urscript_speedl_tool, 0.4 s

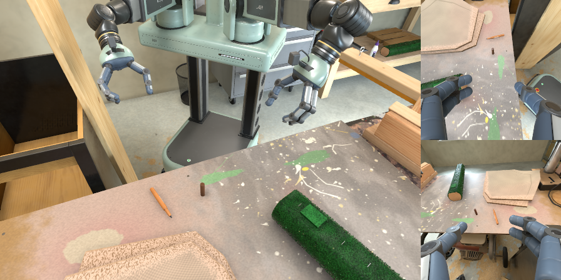R -213 413 609, 39 53 -75, -89 3 -45, 72, tips 0 -51 146, 12 38 140, -12 38 140. L 174 412 536, -52 82 -25, -34 7 94, 73, tips 0 51 146, 12 -39 142, -12 -39 142. Camera 657, 0 69 72, 100 0 0

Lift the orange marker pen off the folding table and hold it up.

speedl(in_tool([-0.039, -0.055, 0.099, 0.02, 0.04, -0.12]), a=5) # right
rq_move(159) # right
set_thumb([0.000, 0.031, -0.034]) # right
set_index([0.000, -0.018, -0.007]) # right
set_middle([0.000, -0.018, -0.007]) # right
speedl(in_tool([0.092, -0.013, 0.154, -0.18, -0.24, 0.62]), a=5) # left
rq_move(156) # left
set_thumb([0.000, -0.030, -0.031]) # left
set_index([0.000, 0.019, -0.011]) # left
set_middle([0.000, 0.019, -0.011]) # left
